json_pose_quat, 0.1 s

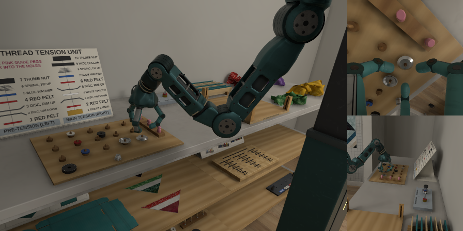R 396 277 48, 0 0 -100, -99 -14 0, 47, tips 0 -32 136, 27 16 136, -28 16 136. Base. Camera -267 725 431, 69 -62 -37, -63 -77 9
{"arm": {"position": [0.396, 0.277, 0.048], "rotation": [0.000, 0.755, -0.656, -0.001], "gripper": 0.047, "thumb": [0.000, -0.032, 0.136], "index": [0.027, 0.016, 0.136], "middle": [-0.028, 0.016, 0.136]}, "base": [0.000, 0.000, 0.000]}

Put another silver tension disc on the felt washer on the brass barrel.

{"arm": {"position": [0.396, 0.276, 0.037]}}
